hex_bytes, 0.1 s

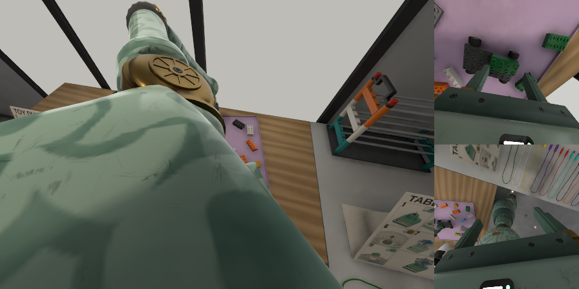R 373 165 -95, 0 100 0, 29 0 -96, 110. L -38 605 555, 0 100 0, -13 0 99, 71. Base. Head 73 55. Camera 687, 0 82 57, 100 0 0

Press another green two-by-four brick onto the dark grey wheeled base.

80080080080080080000079D86C80A7F47F065459D800800800800800
